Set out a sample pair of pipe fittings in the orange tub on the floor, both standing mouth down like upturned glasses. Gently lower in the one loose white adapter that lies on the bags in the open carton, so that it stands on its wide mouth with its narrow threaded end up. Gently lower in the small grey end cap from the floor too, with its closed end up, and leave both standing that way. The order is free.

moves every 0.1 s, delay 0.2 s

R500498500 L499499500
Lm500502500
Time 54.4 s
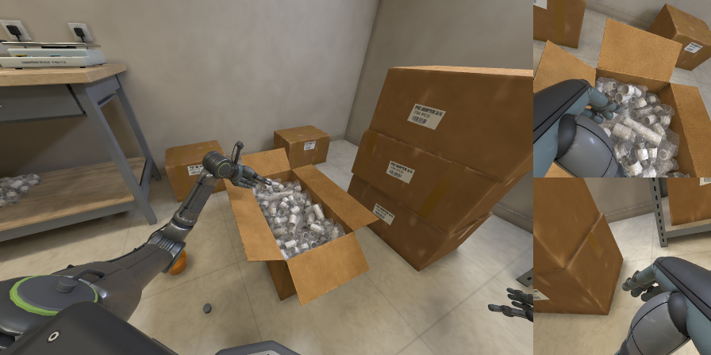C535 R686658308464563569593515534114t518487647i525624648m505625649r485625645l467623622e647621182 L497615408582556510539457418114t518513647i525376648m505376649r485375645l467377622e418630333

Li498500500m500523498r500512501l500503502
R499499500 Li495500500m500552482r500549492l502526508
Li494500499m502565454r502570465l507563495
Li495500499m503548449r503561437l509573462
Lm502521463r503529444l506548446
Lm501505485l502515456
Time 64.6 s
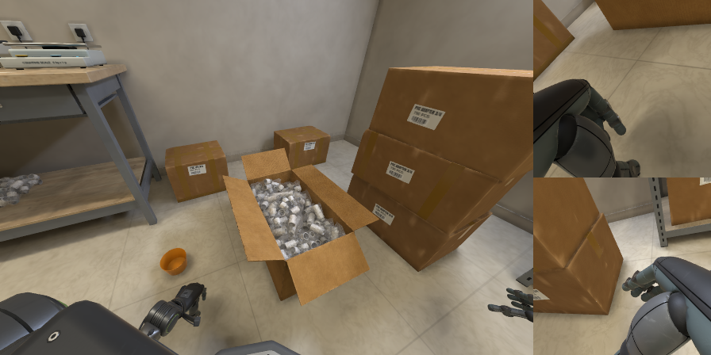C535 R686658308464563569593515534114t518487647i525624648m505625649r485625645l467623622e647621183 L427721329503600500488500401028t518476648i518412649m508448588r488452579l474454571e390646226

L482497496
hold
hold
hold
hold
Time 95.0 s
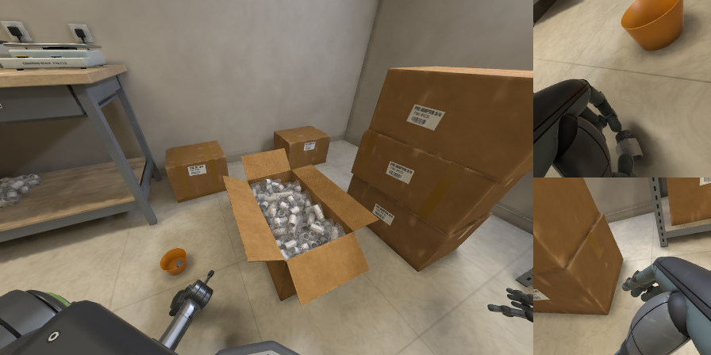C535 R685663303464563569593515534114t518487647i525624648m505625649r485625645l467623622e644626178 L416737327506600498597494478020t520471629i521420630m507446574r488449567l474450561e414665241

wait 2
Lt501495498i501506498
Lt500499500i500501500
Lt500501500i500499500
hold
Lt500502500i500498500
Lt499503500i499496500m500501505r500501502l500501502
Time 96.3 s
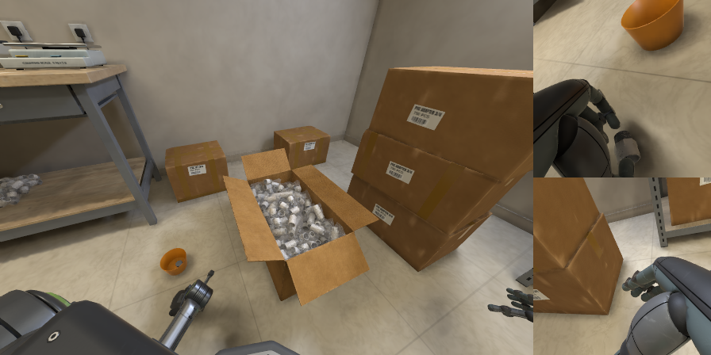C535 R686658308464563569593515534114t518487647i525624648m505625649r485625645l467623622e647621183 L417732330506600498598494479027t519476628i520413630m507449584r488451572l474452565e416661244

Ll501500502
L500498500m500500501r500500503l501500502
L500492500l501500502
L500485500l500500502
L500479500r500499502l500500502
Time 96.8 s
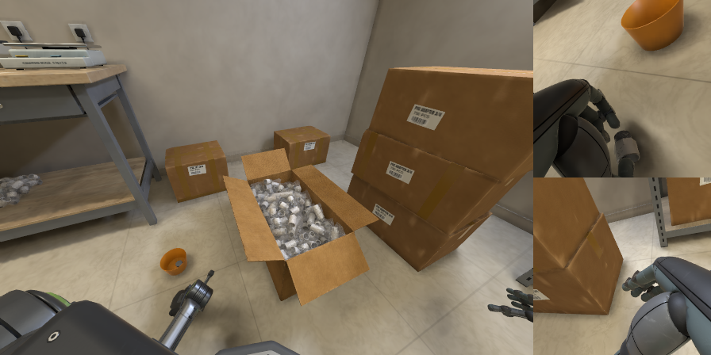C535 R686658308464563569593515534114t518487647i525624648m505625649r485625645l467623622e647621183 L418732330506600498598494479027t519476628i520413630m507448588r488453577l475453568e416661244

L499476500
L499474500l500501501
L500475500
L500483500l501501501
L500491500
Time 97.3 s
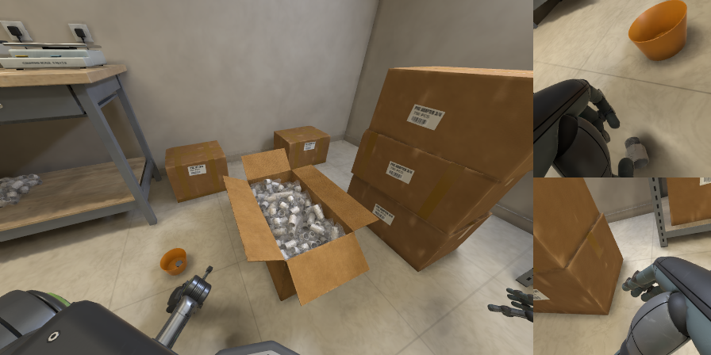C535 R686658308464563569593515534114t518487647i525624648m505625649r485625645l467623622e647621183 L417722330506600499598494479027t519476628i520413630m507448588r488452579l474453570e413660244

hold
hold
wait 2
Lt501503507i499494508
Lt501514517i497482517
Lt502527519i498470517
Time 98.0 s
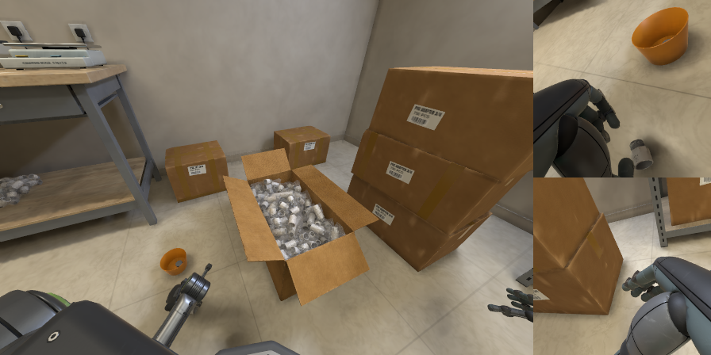C535 R686658308464563569593515534114t518487647i525624648m505625649r485625645l467623622e647621183 L417720330506600498598494479028t519476629i519411632m507448588r488452579l475454571e413660244

Lt502532512i500472509
Lt499523503
Lt497511499i501494499
Lt497504499
hold
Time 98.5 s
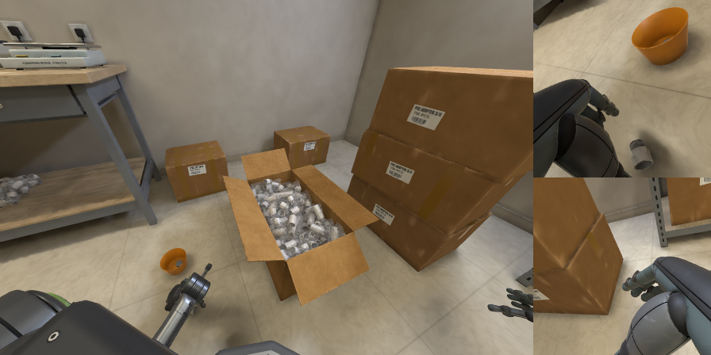C535 R686658308464563569593515534114t518487647i525624648m505625649r485625645l467623622e647621183 L417720330506600498598494479081t520511647i518377648m507448588r488452579l475454571e413660244

hold
L498501502499504498500t500497501i500503501
L495502505499508496500t500494501i500506500
L491502507499514494500t500491501i500509500
L490502509498517492500t500490500i500510499
L490501509498520491500t500490500i500509500
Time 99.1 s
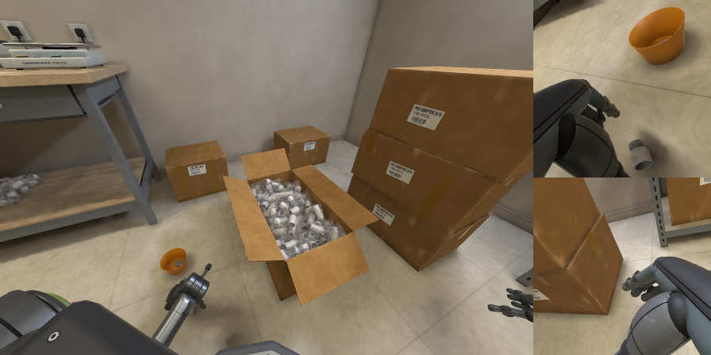C535 R686658308464563569593515534114t518487647i525624648m505625649r485625645l467623622e647621183 L417720331508600497596491474074t518509648i518384650m507448588r488452579l475454571e409659244

L491500509498522491500t500489500i500510500
L492499507498522491500t500489500i500510500
L492498507499522490500t500489500i500511500
L494497506499522490500t500489500i500511500
L494496504499522489500t500489500i500505500
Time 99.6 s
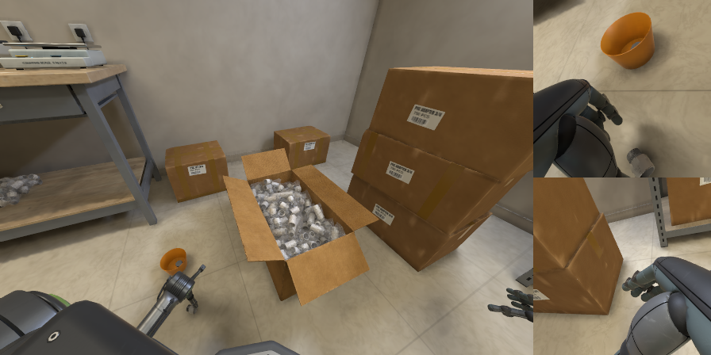C535 R686658308464563569593515534114t518487647i525624648m505625649r485625645l467623622e647621183 L413721334518598490583479448050t518492648i518400649m507448588r488452579l475454571e394653245

L495495503498522489500t500501500i500501500
L495494502499522489500t500498500i500505500r500500499l500500499
L496494502499521489500t499500500i500501500l500499500
L496494500499521488500t500495500i500502500l500499500
L497494500499521488500t500498500i500502500l500500501
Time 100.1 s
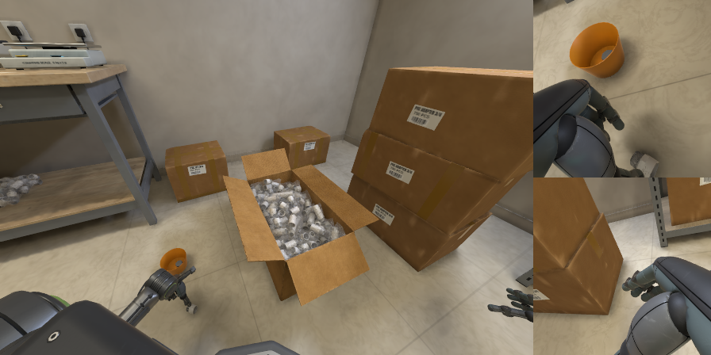C535 R686658308464563569593515534114t518487647i525624648m505625649r485625645l467623622e647621183 L412719336528594480559467426038t518484648i518409649m507448588r488452579l475454571e379644248

L496493500499521487500t500493499i500508499m500500498r500500498l500500499
L496494501500520486500t500498500i500499500m500500501r500501500l500501500
L495496501500519485500i500497500m500500501r500500501
L494500501501517485500
L494503500501516484500
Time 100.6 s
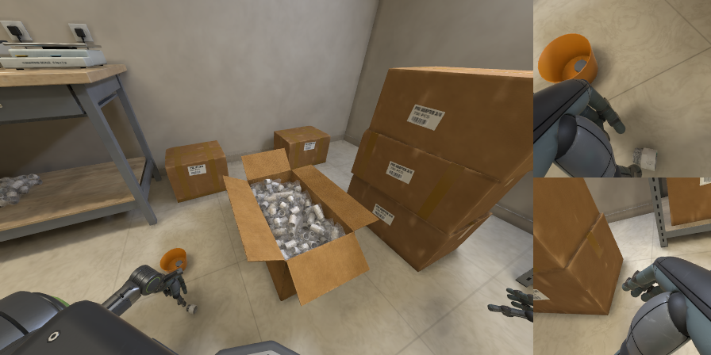C535 R686658308464563569593515534114t518487647i525624648m505625649r485625645l467623622e647621183 L411716335536588469527458413030t518478648i518412649m507449588r488452578l475454570e367635252

L496505498502514484500
L497506496502513483500
L499506495504511483500
L500506494505510484500
L501505493507508484500
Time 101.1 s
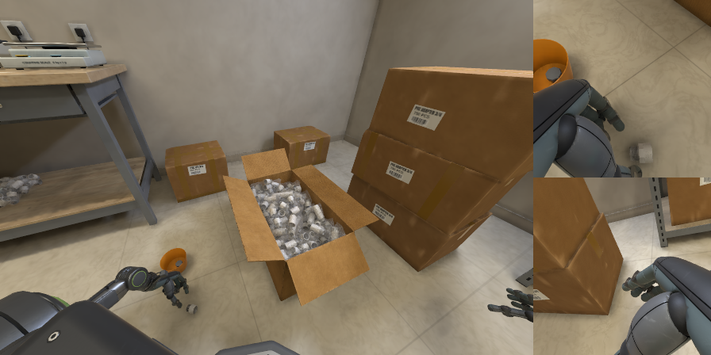C535 R686658308464563569593515534114t518487647i525624648m505625649r485625645l467623622e647621183 L410718334547579461498457410033t518479648i518409649m507448589r488452579l475454571e364631256

L502505493508506484500
L501505494509504484500
L501505494511503485500
L500505495513502486500
L499505496514500487500
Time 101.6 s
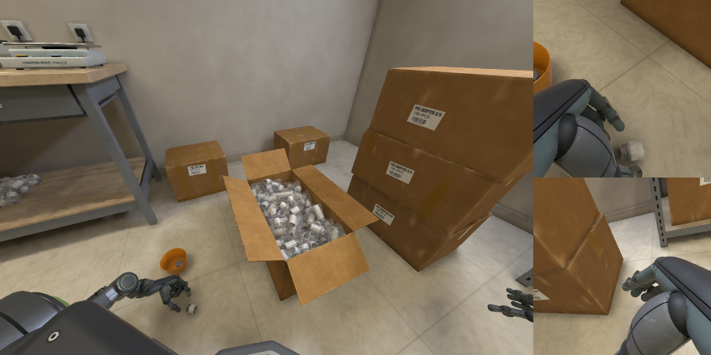C535 R686658308464563569593515534114t518487647i525624648m505625649r485625645l467623622e647621183 L411720331561570463480469407033t518479648i518409649m507448589r488452579l475454571e365633255

L498505497515498489500
L497504499515497490500
L497504499513497493500
L496503500510497495500
L497502500506498497500
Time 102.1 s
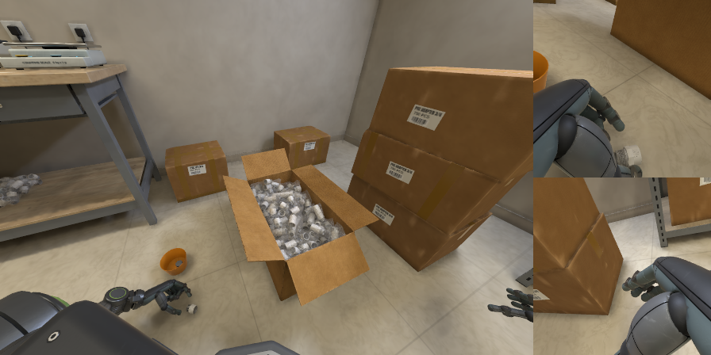C535 R686658308464563569593515534114t518487647i525624648m505625649r485625645l467623622e647621183 L411721331573565478477492403033t518479648i518409649m507448589r488452579l475454571e369636252

hold
hold
hold
hold
L505509500
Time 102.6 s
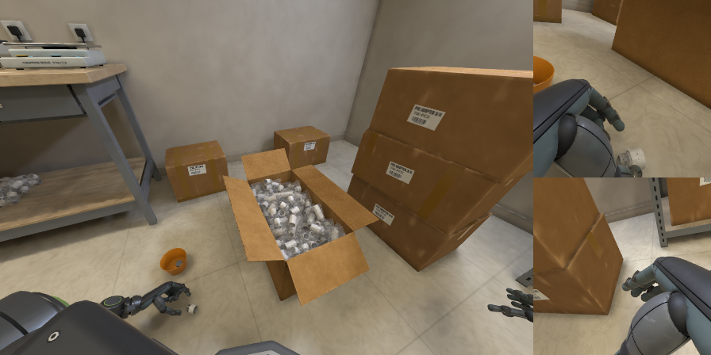C535 R686658308464563569593515534114t518487647i525624648m505625649r485625645l467623622e647621183 L410722331575564484479500402033t518479648i518409649m507448589r488452579l475454571e370637252

L509519500
L509525500500500501500
L505524500
L502520501
L501516500
L501510500
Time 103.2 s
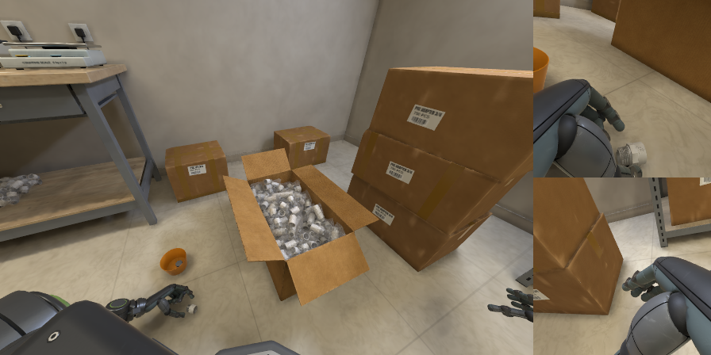C535 R686658308464563569593515534114t518487647i525624648m505625649r485625645l467623622e647621183 L413730331575564484479500402033t518479648i518409649m507448589r488452579l475454571e376642255

hold
hold
hold
hold
L499501501501502499500t500496500i500503500
L498502501501503499500t500493500i500506500
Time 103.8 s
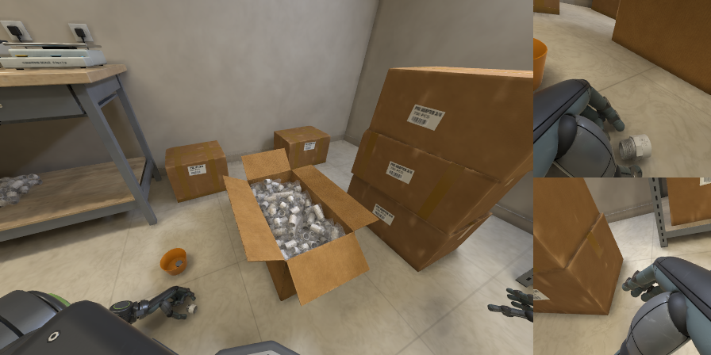C535 R686658308464563569593515534114t518487647i525624648m505625649r485625645l467623622e647621183 L413733331575565484479500402033t518479648i518409649m507448589r488452579l475454571e377643257

L499501501501503499500t500490500i500509500
Lt500489500i500511500
L500500500500501500500t500489500i500511500
Lt500490500i500511500
Lt500499500i500503500
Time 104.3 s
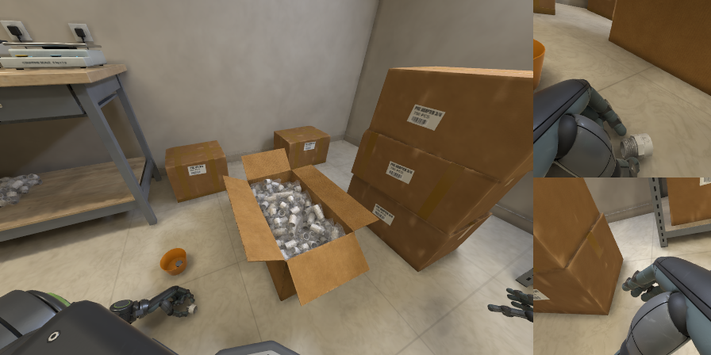C535 R686658308464563569593515534114t518487647i525624648m505625649r485625645l467623622e647621183 L413734331575564482476501403014t518467648i518421649m507448588r488452579l475454571e378644259

Lt500497498i500504498m500500499r500500499l500499499
Lt501491497i501508497m500500496r500500496l501500497
L500499500t501487496i501511497l501499497
Lm500500496r500500496l501499497
Lt501487497i502511497m500500496r500500497l501499497
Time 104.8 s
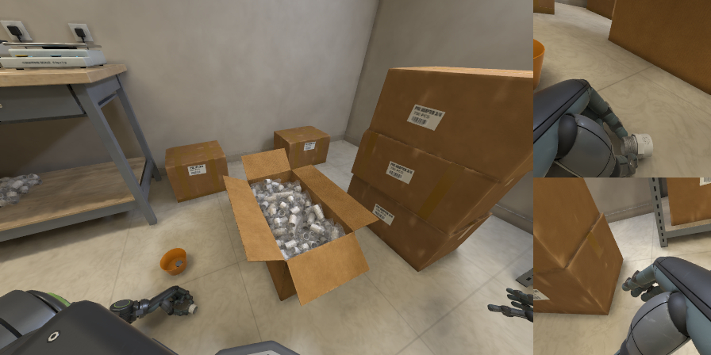C535 R686658308464563569593515534114t518487647i525624648m505625649r485625645l467623622e647621183 L413734332575564482476501403009t518464648i518425649m507448585r489452576l475453568e378644260

L499493500i502512497m500500496r500500497
L499481501m500500496r500500497l500500497
L498466503499501502500m500500496r500500497l500500497
L496454507498503505500m500500496r499499497
L493452512497506509500m500500496r499499497l500499497
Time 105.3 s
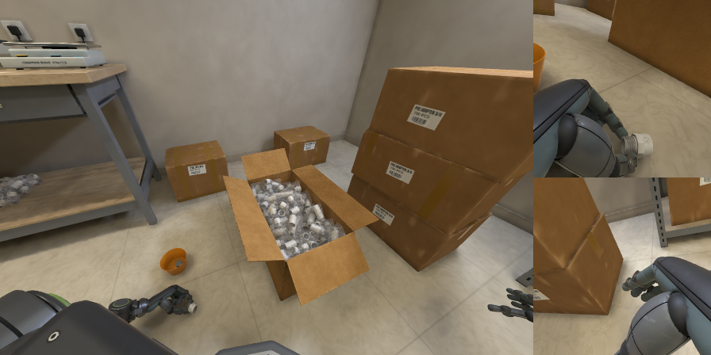C535 R686658308464563569593515534114t518487647i525624648m505625649r485625645l467623622e647621182 L413729332574564482476500403009t518463648i518425649m508448580r489452571l475452564e375641257

L490459519497508514500
L487468526497508518500m500499498r500499498
L483474532497507521500r500499498l500499499
L479476536499506522500
L476475539501504523500
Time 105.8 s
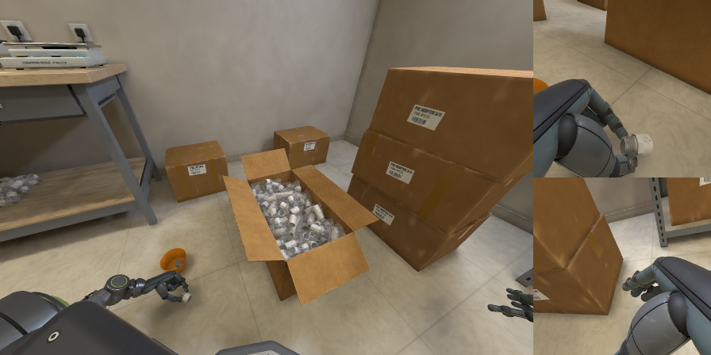C535 R686658308464563569593515534114t518487647i525624648m505625649r485625645l467623622e647621183 L407714339557577472467490406009t518463648i518425649m508447575r488451568l474451561e362630259

L475474542503502523500m500499499r500498499
L474473544505500523500
L475473544506499523500
L475473544508498523500
L476475542509497523500
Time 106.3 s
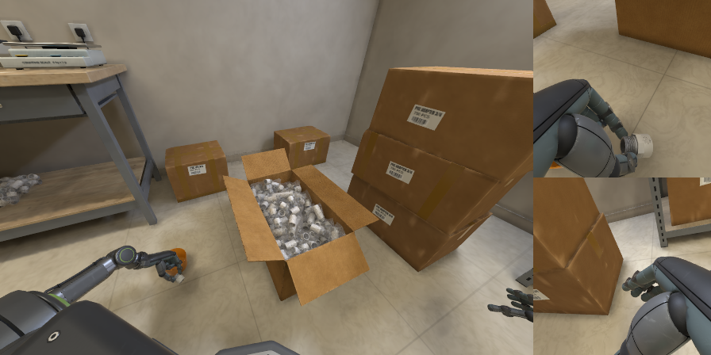C535 R686658308464563569593515534114t518487647i525624648m505625649r485625645l467623622e647621182 L396705356529592473469482406010t518463648i518425649m508446574r488449567l474451561e356621270

L477477541510497522500
L478480538511496522500
L478483536511496522500
L479487532511495522500
L480492528510495522500
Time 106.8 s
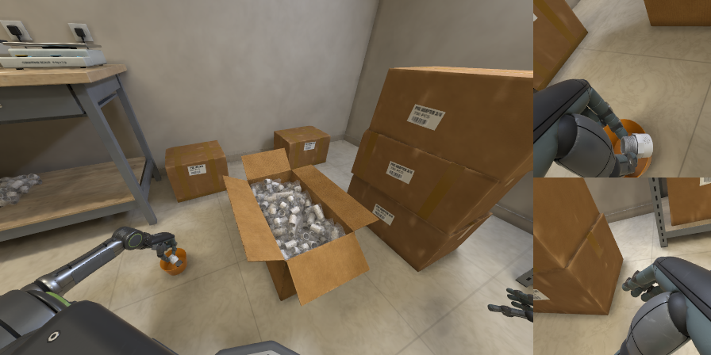C535 R686658308464563569593515534114t518487647i525624648m505625649r485625645l467623622e647621182 L385696374499599487479487403010t518463648i518425649m508446574r488449567l474451561e355617278

L482497523509494522500
L483503518508493522500
L485510512506493523500
L488517505504492523500
L492521499503491523500
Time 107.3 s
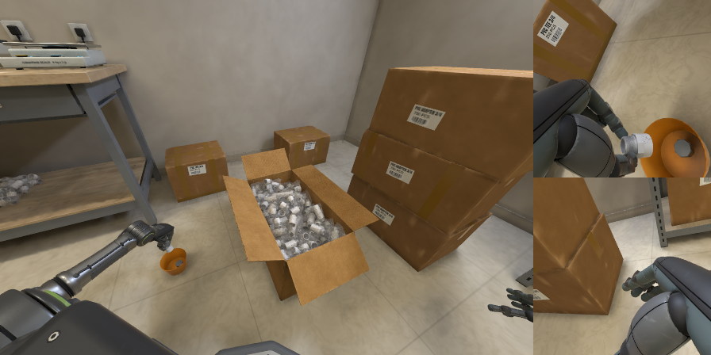C535 R686658308464563569593515534114t518487647i525624648m505625649r485625645l467623622e647621182 L376695384470595497491494401010t518463648i518425649m508446574r488449567l474451561e361625281

L496522494502490523500
L500521491501490523500
L504518490501490522500
L506517489501490520500
L508515490501492517500
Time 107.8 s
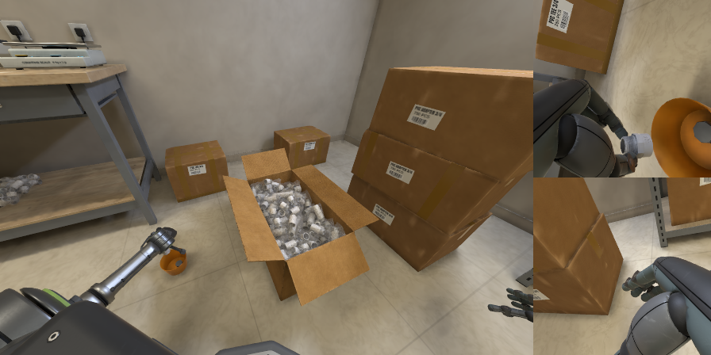C535 R686658308464563569593515534114t518487647i525624648m505625649r485625645l467623622e647621182 L372702383442581494506497400010t518463648i518425649m508446574r488449567l474451561e378640280

L507513492500494512500
L505508495500497507500
hold
hold
hold
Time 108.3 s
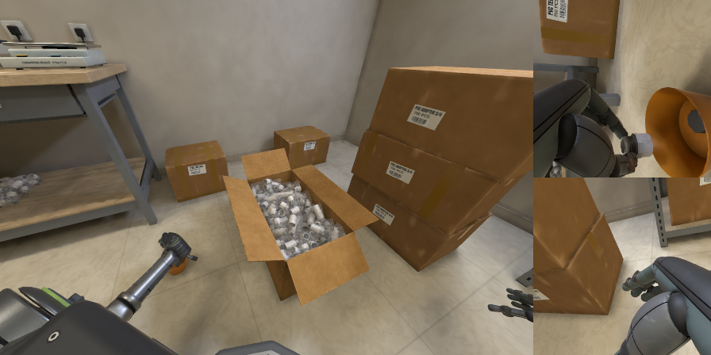C535 R686658308464563569593515534114t518487647i525624648m505625649r485625645l467623622e647621182 L374706380430571490514500401010t518463648i518425649m508446574r488449567l474451561e390648280

hold
L501509499
L501519499
L501528499
L500532499
L500534499
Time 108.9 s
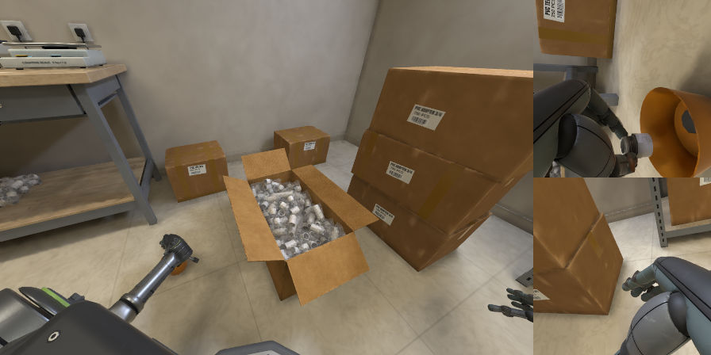C535 R686658308464563569593515534114t518487647i525624648m505625649r485625645l467623622e647621182 L374712380430571490514500401010t518463648i518425649m508446574r488449567l474451561e392650280

L500533500
L501530500
L501525500
L500517500
hold
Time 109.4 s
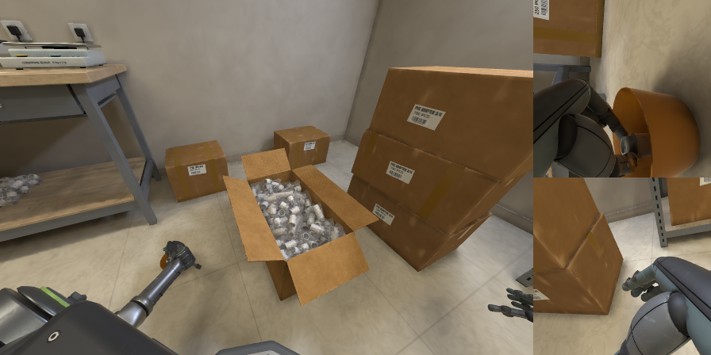C535 R686658308464563569593515534114t518487647i525624648m505625649r485625645l467623622e647621182 L374724380430571490514500401010t518463648i518425649m508446574r488449567l474451561e399652282

L500502500
hold
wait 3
L500501500
L500502500
L500504500
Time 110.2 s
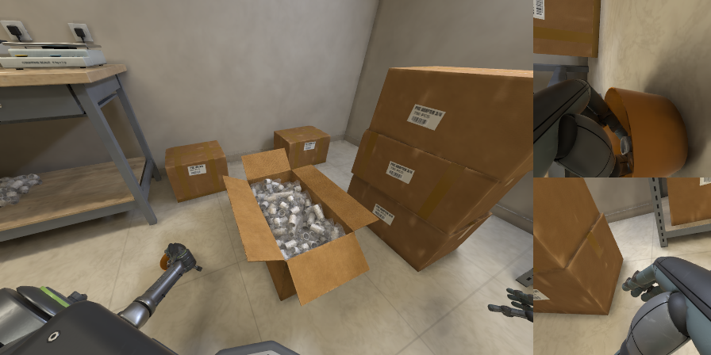C535 R686658308464563569593515534114t518487647i525624648m505625649r485625645l467623622e647621182 L374726380430571490514500401010t518463648i518425649m508446574r488449567l474451561e400653282

L500504500
L500504500
L500504500
L500504500
L500504500
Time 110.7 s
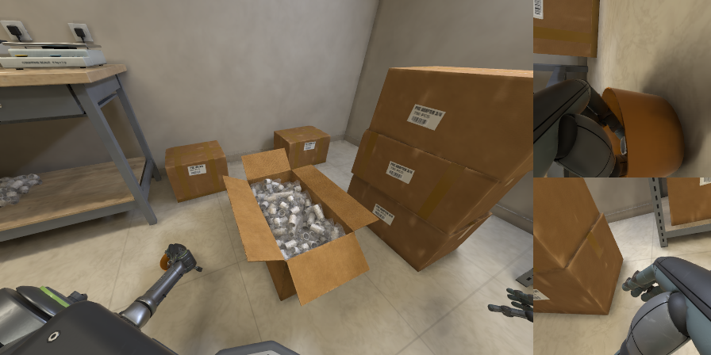C535 R686658308464563569593515534114t518487647i525624648m505625649r485625645l467623622e647621182 L374728380430571490514500401010t518463648i518425649m508446574r488449567l474451561e400653283

L500499500
hold
hold
hold
hold
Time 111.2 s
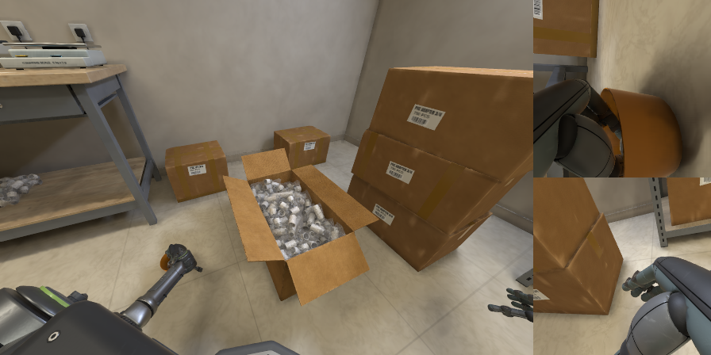C535 R686658308464563569593515534114t518487647i525624648m505625649r485625645l467623622e647621182 L374728380430571490514500401010t518463648i518425649m508446574r488449567l474451561e401653283

hold
Lt501491497i502510497
Lt500496499i500504499
Lt500501500i500499500
hold
Lt500501500i500499500
Li500499500
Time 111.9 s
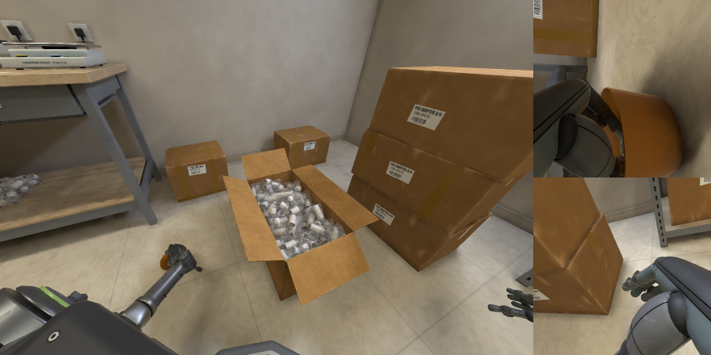C535 R686658308464563569593515534114t518487647i525624648m505625649r485625645l467623622e647621182 L374728380430571490514500401012t518465648i518424649m508446574r488449567l474451561e400653283

Lt500503500i500498500
Lt500506500i500495500m500500502r500501502l500501502
L500500500m500504505r500504504l501503504
Lm500502510r500502507l501502506
Lm500502509r500501504l500501504
Lm500500507r500500503l500500502
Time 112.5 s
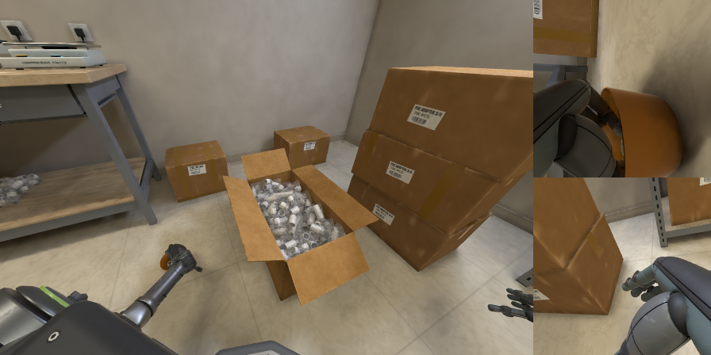C535 R686658308464563569593515534114t518487647i525624648m505625649r485625645l467623622e647621182 L374728380430571490514500401019t518471648i518418649m508449579r488452571l475453564e401653283

Lm500500503r500500502l500500502
Lm500500503r500500502
L500499500m500499502r500500502l501500502
L500494500r500500502l501500502
L500488500r500500502
L499482500r500500502l500500502
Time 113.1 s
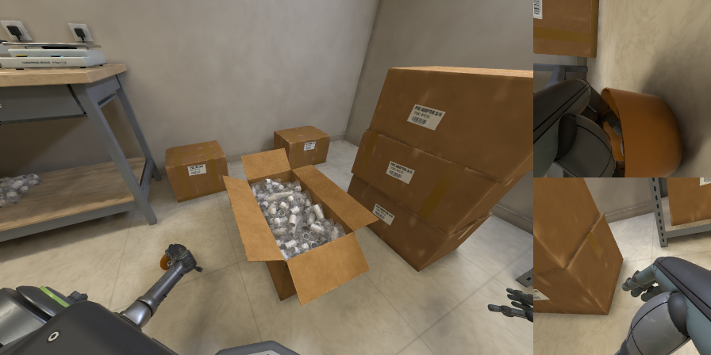C535 R686658308464563569593515534114t518487647i525624648m505625649r485625645l467623622e647621182 L374728380430571490514500401020t518471648i518417649m508449588r488452575l475453569e400653283

L499478499r500500502
L500469500
L500460500
L500449500m499500501
L500441500
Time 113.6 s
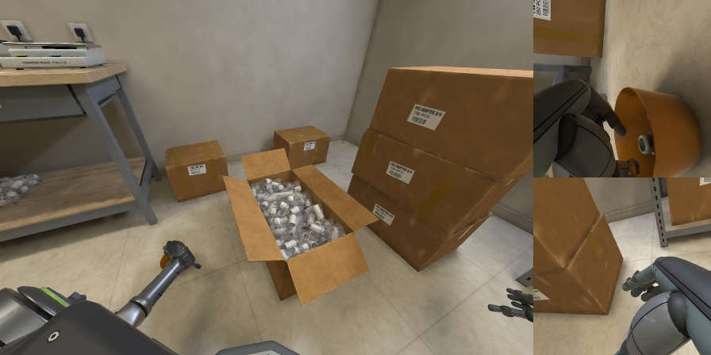C535 R686658308464563569593515534114t518487647i525624648m505625649r485625645l467623622e647621182 L374717380430571490514500401020t518471648i518417649m508448588r489452578l474453571e395651280

L500439500
L500441500
L499451500
L500461500
L500476500
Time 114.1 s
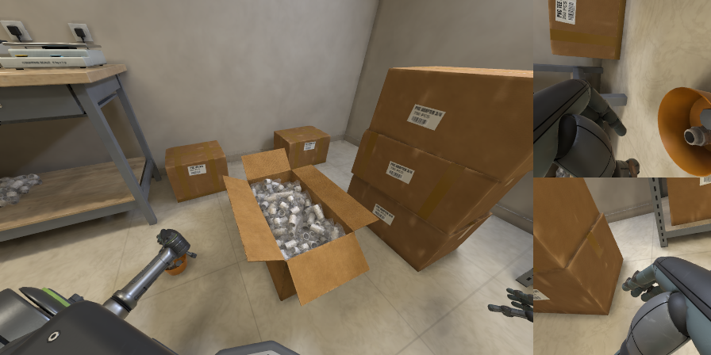C535 R686658308464563569593515534114t518487647i525624648m505625649r485625645l467623622e647621182 L374694380430571491513500401020t518471648i518417649m507449588r489452578l474453571e384645280

hold
L500496500
hold
hold
hold
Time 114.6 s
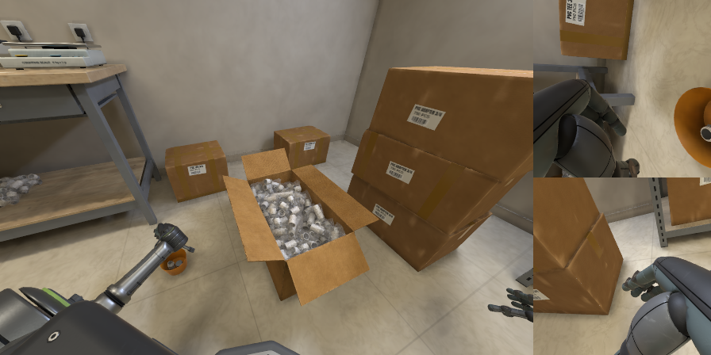C535 R686658308464563569593515534114t518487647i525624648m505625649r485625645l467623622e647621182 L374688380430571490514500401020t518471648i518417649m507449588r489452578l474453571e382643281

hold
hold
hold
hold
hold
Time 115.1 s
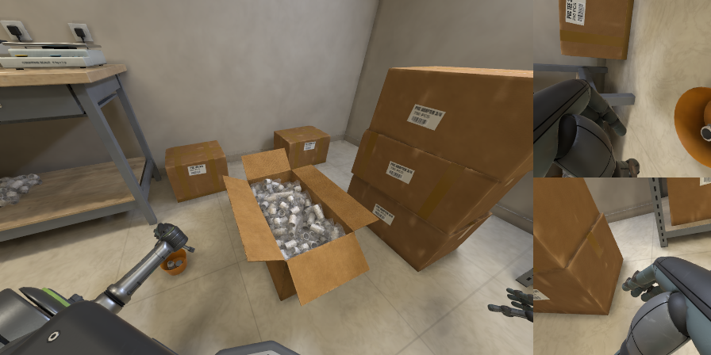C535 R686658308464563569593515534114t518487647i525624648m505625649r485625645l467623622e647621182 L374688380430571490514500401020t518471648i518417649m507449588r489452578l474453571e382643281

hold
hold
hold
hold
hold
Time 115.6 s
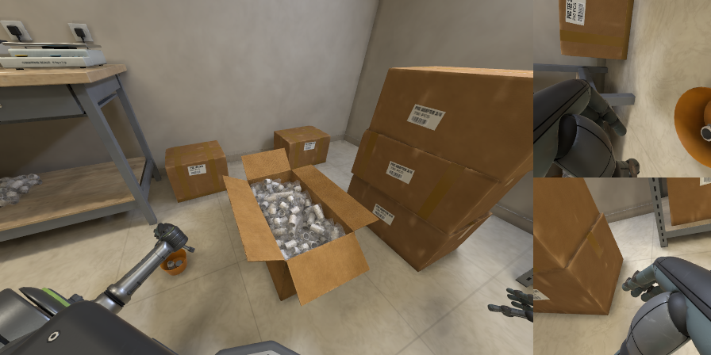C535 R686658308464563569593515534114t518487647i525624648m505625649r485625645l467623622e647621182 L374688380430571490514500401020t518471648i518417649m507449588r489452578l474453571e382643281

done
